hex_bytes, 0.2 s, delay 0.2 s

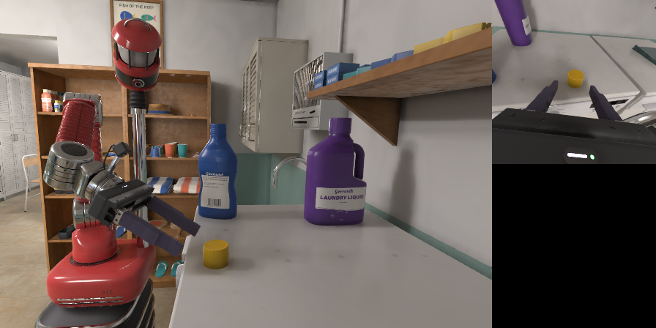R -113 217 491, 87 47 -14, -16 0 -99, 80. Camera 1360, 0 14 99, 100 -3 0

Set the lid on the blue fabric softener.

81C808914800800800607
